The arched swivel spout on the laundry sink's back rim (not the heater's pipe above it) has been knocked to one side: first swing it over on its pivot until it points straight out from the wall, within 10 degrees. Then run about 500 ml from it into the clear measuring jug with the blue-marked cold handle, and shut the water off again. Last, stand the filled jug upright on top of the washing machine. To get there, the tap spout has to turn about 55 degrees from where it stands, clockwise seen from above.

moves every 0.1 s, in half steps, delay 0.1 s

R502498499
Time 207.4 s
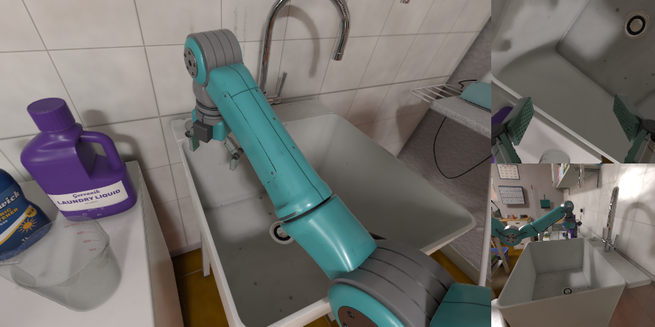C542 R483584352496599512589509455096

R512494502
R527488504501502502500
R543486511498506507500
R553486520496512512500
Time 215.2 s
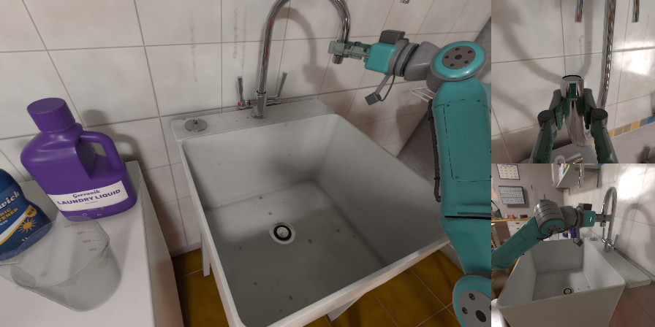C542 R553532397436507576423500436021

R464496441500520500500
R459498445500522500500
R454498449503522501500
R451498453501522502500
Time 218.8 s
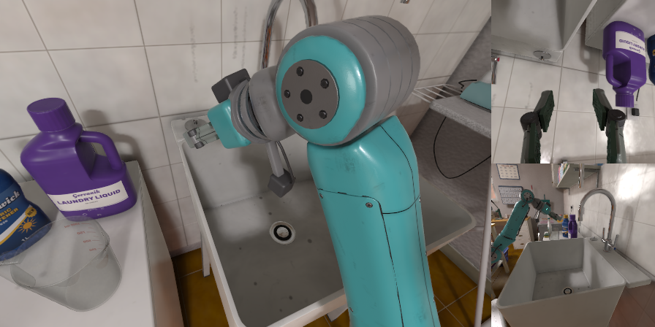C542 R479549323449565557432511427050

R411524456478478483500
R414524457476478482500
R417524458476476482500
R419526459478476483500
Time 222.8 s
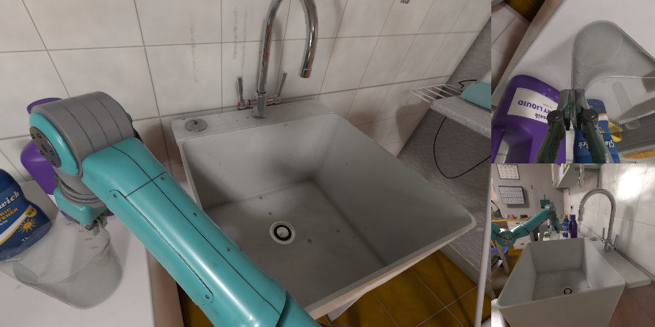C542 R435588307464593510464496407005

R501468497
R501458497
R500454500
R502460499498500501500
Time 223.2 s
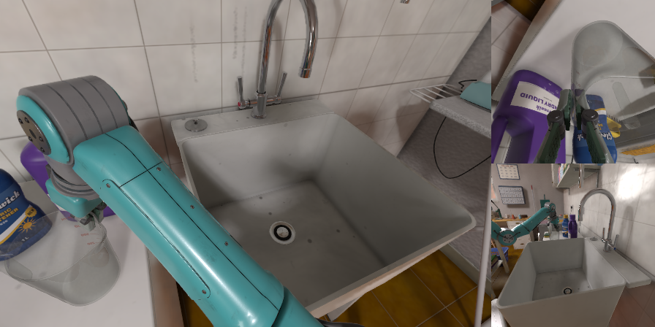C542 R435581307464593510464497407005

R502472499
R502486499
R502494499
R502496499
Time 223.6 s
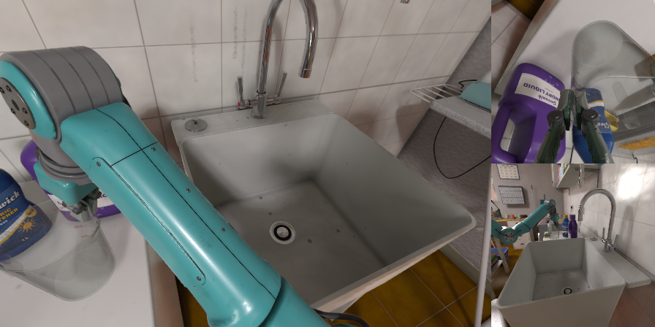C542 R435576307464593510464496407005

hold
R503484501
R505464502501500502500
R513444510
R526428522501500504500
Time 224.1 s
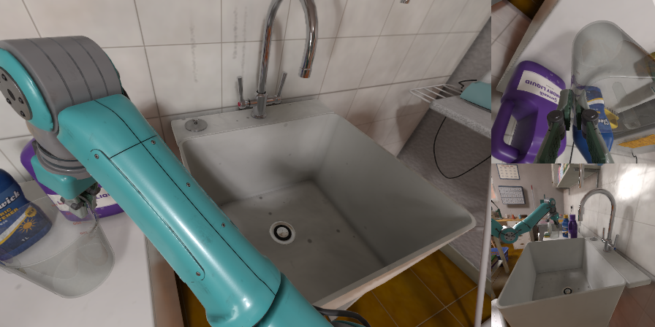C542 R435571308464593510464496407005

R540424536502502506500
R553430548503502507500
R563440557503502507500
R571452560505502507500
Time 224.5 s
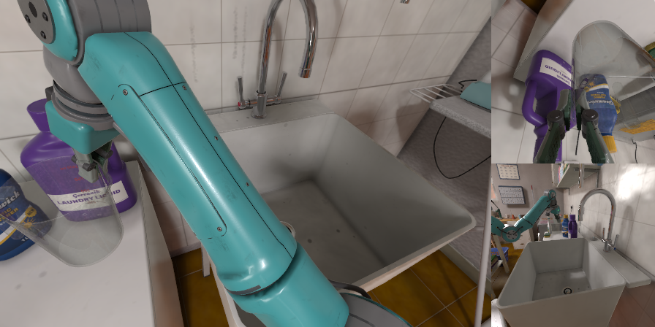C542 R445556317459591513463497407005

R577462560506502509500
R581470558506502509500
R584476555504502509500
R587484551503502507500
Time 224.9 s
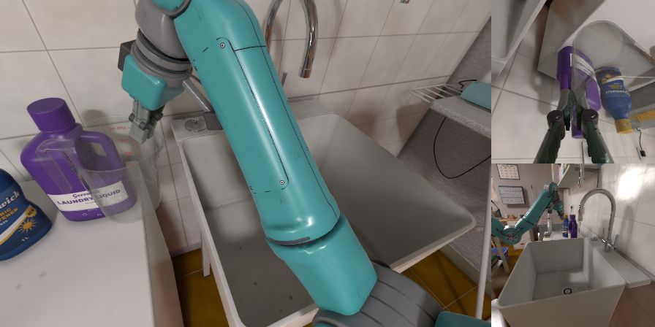C542 R462549330454587517462498407005

R592492547505502507500
R594496542505502507500
R596502535504500505500
R597512528503500503500
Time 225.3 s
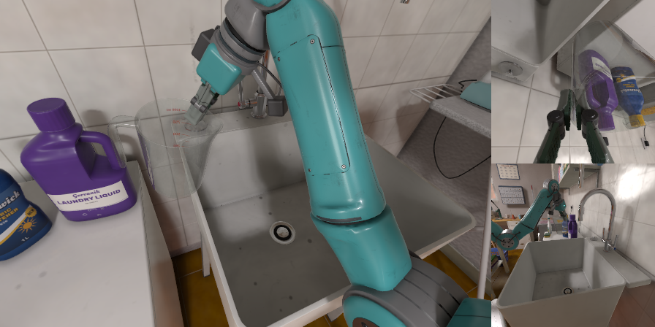C542 R483548340450584520461499408005

R598520524
R595528522
R591538524
R586548528501500497500
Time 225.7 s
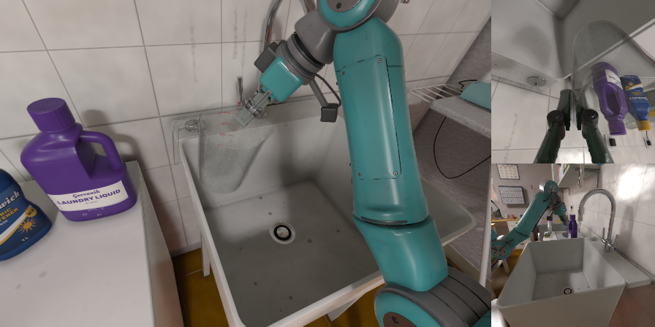C542 R504553346449583521461500408005

R577556532500500496500
R569562537498500494500
R558568544496500495500
R550570549495500493500
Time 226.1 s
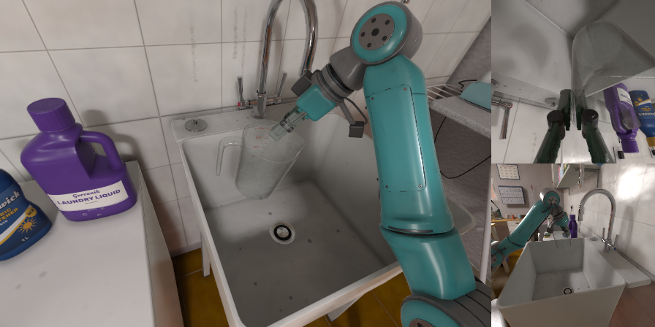C542 R521567354451585520462500408005

R541572555495500493500
R534574558495500493500
R527576556497500493500
R522578556497498493500
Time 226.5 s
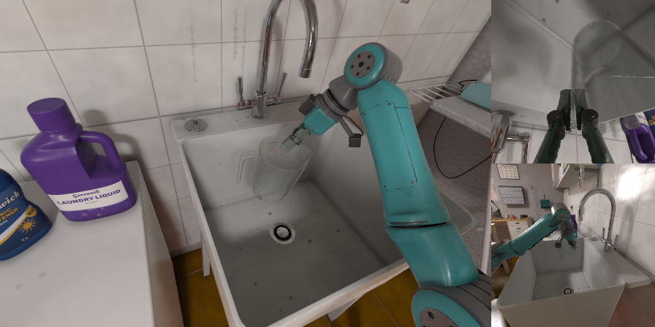C542 R529585367456588516462498407005

R517582554495498493500
R514582551495500493500
R511586545497500493500
R508588542498500494500
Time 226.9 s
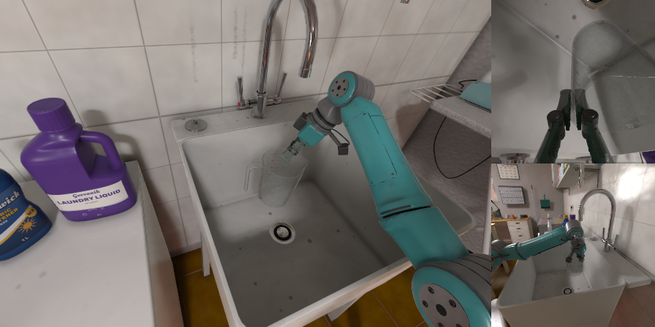C542 R533604379460591512464497407005

R505588535499500496500
R505586528499500496500
R503578518
R500564511499500498500
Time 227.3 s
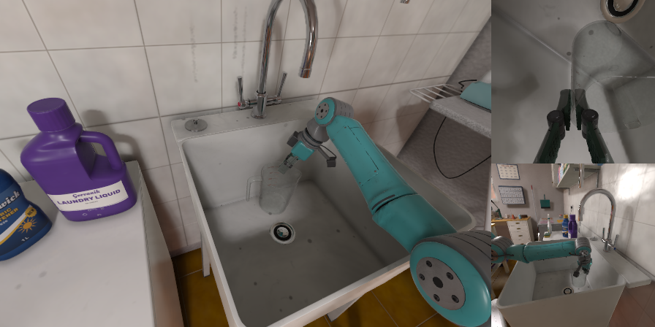C542 R535625386463592510464496407005

R498544507
R499526503
R499516498
R499512498
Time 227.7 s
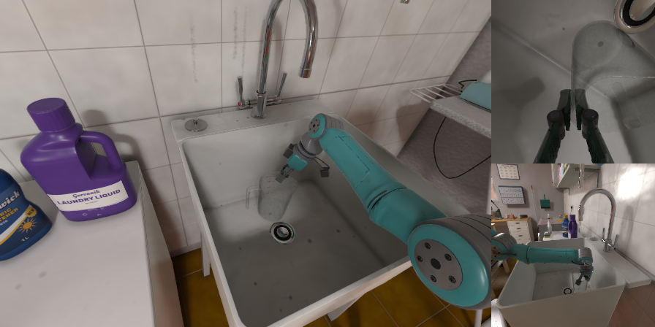C542 R535635388464593510464496407005

R499508498
R501506497
hold
hold
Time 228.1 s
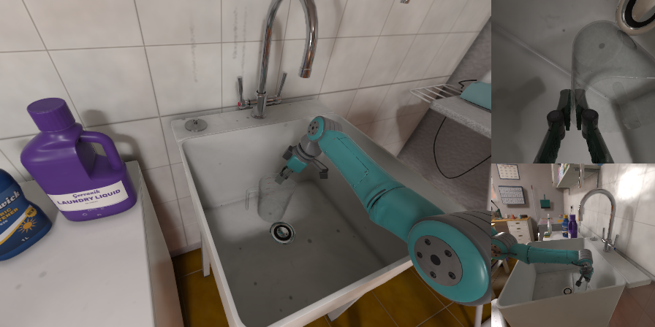C542 R535636388463593510464495407005

R500506496502500499528
hold
hold
R500506496500500500500
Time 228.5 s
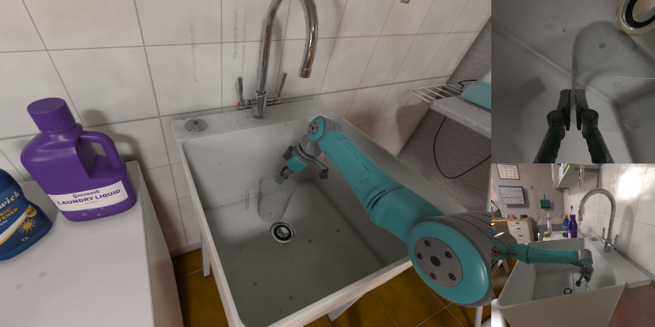C542 R535637388464593510464496407011

R499500498
hold
hold
hold
R502488499
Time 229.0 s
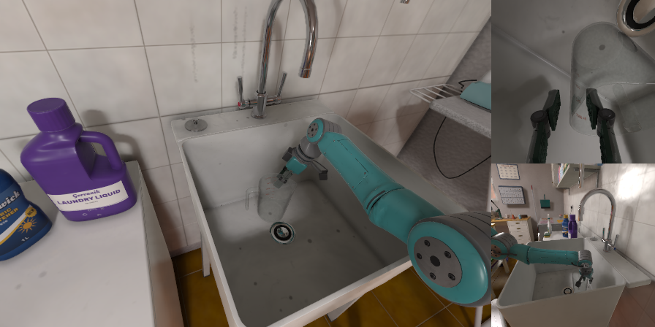C542 R535637388464593510464496407034

R502472499
R501452497
R501432497501502502500
R502418499503506503500
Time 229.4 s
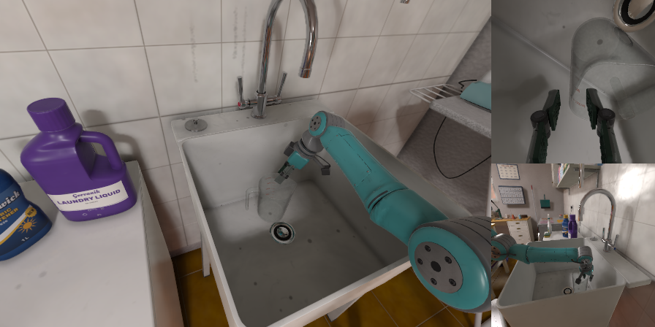C542 R535627388463592511463496407034

R504408499504508505500
R504400499507510508500
R507398502511516513500
R510404503514520514500
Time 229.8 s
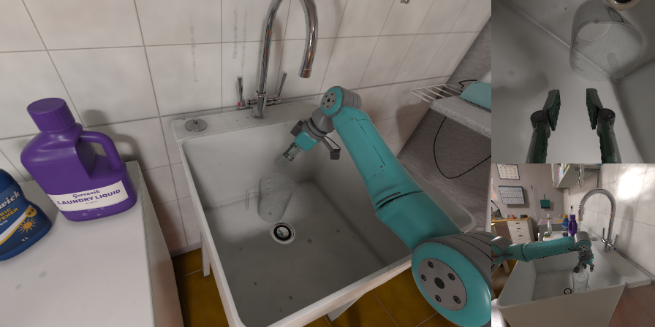C542 R536606388459589520455500411034

R509410507515524516500
R507416512516524517500
R507418519518524519500
R505418524518526519500
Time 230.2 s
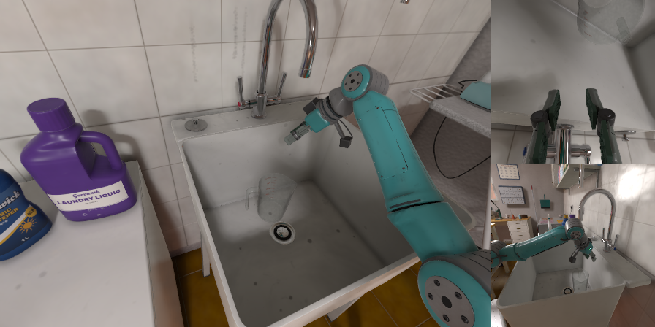C542 R538588391454580539439504421034

R504418531516526517500
R501422536517524517500
R498426538518524519500
R494430539517526517500
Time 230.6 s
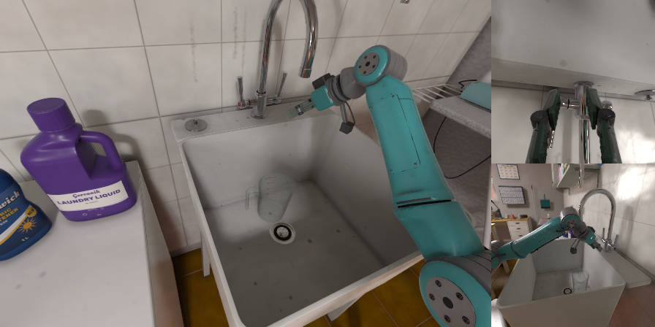C542 R538571399454568557425504434034

R493434542517526517500
R490436540517524517500
R488434541517522515500
R487438537513518512500
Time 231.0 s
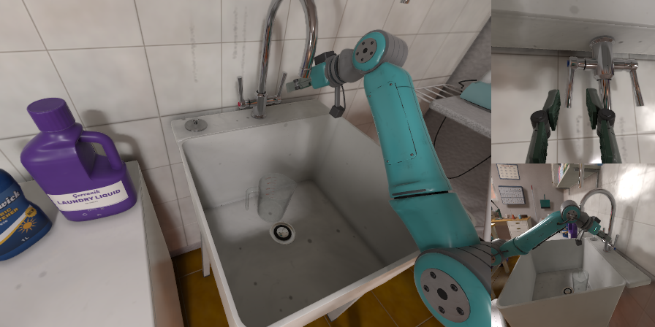C542 R535556409458554573413501450034

R490448530509510507500
R492464518505504502500
R498482505
hold
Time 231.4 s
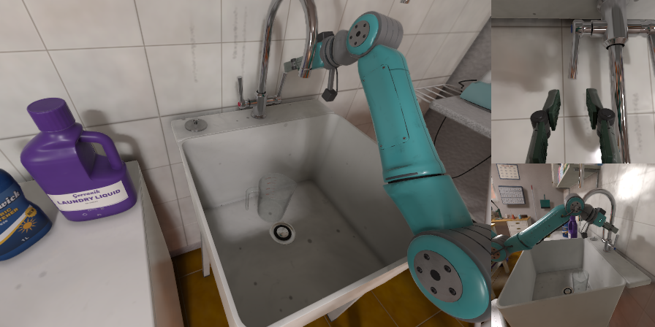C542 R534549413461550577411500454034

hold
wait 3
R499498496
hold
hold
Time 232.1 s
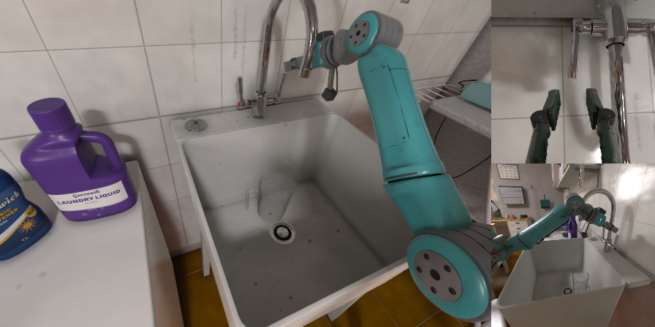C542 R533549413461550577411501454034

hold
R496500510500500500466
R489504526
R484506535
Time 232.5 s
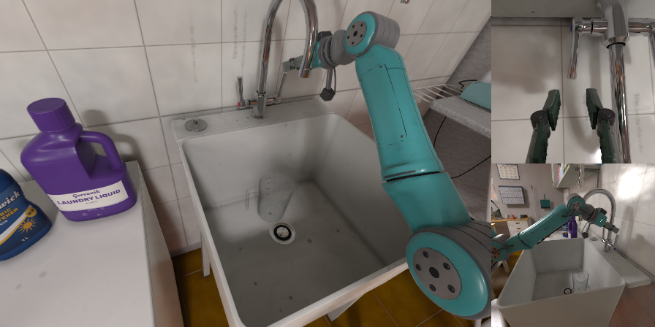C542 R532550416461550577411501454034

R481508538
R481508540
R484512536
R493524520
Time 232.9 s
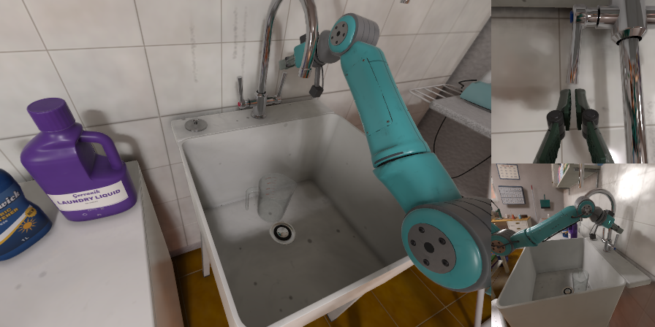C542 R528553425460550577411500454000

R500532500
R510522477
R519522456
R524526445
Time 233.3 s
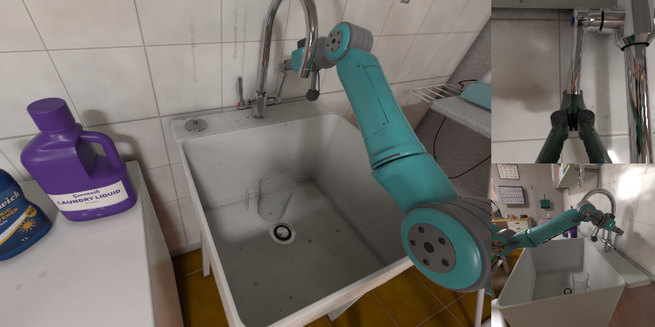C542 R529555423460548578411501454000

R524530445496500500500
R524536447
R521540451
R518542458
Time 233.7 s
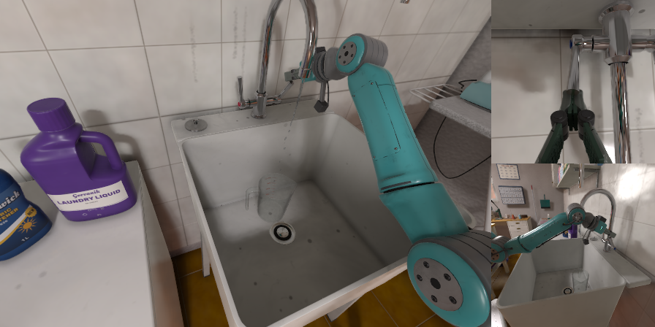C542 R533559413460548578411500454000

R515540468
R509532479
hold
hold
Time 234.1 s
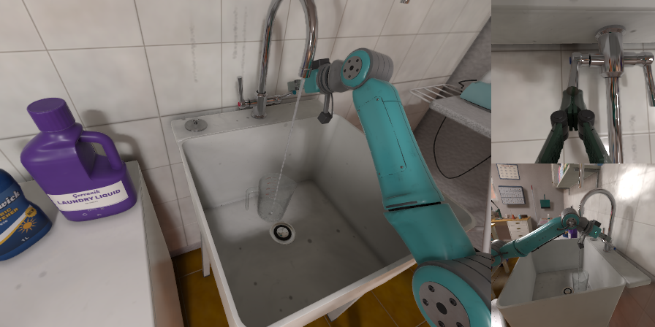C542 R534562410460548578411500454000

hold
hold
hold
R507506486
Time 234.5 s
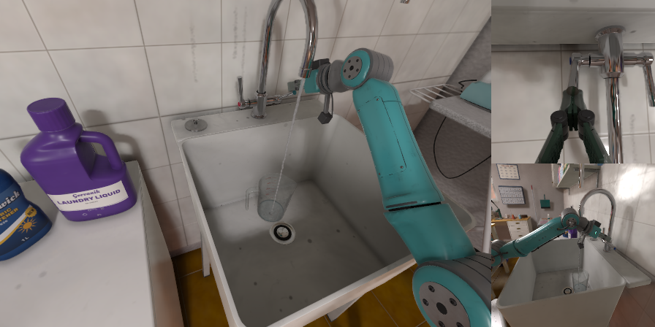C542 R534562410460549578411500454000

R513494478
R517484467
R520482464
R519506467
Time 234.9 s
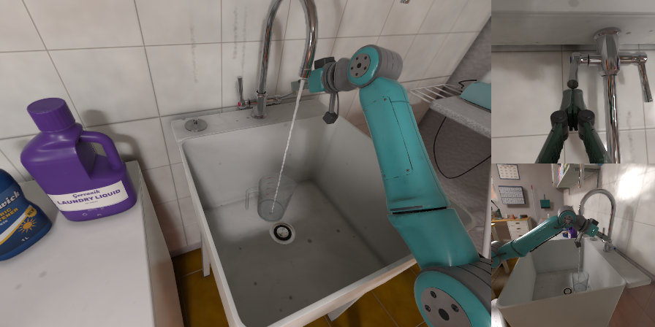C542 R537560405460550577411500454000

R516530470
R513540473
R509524484
hold
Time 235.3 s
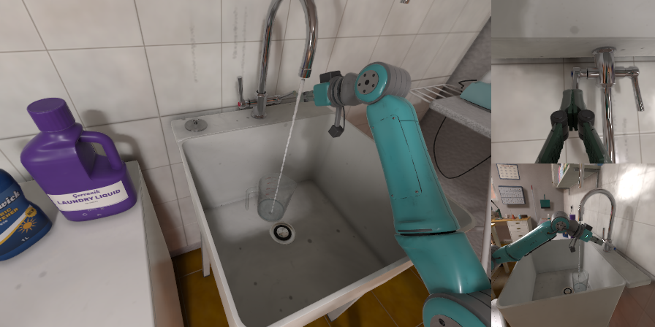C542 R540567400460550577411500454000

R501496497
hold
hold
R503514492
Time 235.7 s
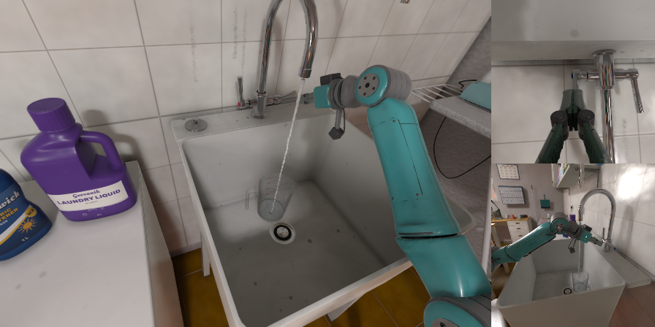C542 R540567399460550577411500454000

R503528490
R494526511
R482512535
R481484540
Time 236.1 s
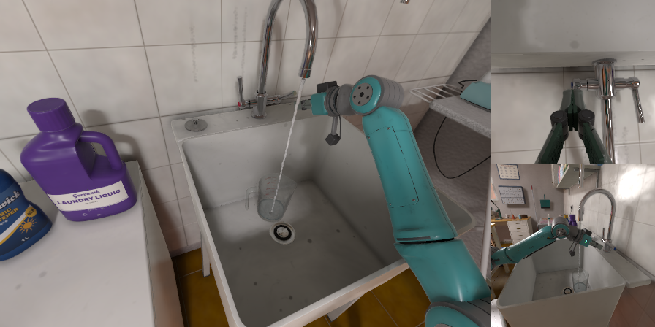C542 R538573403460550577411500454000

R485462532
R485454532
R479444545
R475454555
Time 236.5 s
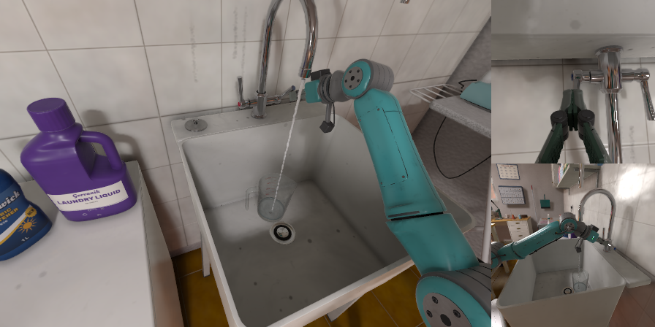C542 R535566409461552576411500454000

R474466558
R475478551
R479486540
R485490527
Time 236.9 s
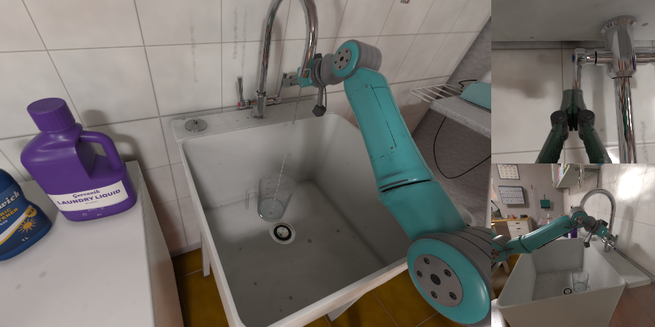C542 R532563417461552576411500454000

hold
hold
hold
R493490514
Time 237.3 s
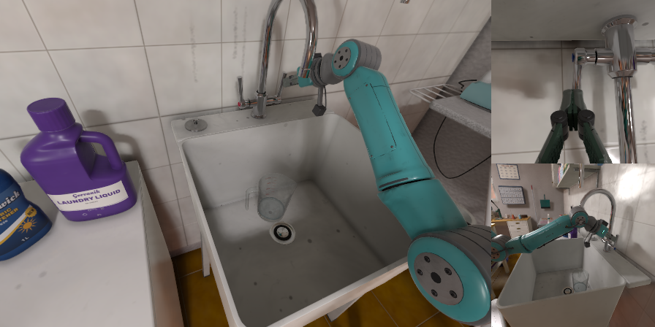C542 R532563417461552576411500454000

R498490501
R503482490
R505474481
R504466488
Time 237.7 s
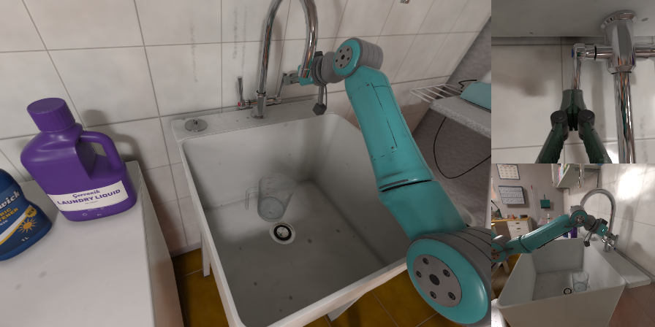C542 R532560416460550577411500454000

R497456503
R494454511
R492464512
R497478508
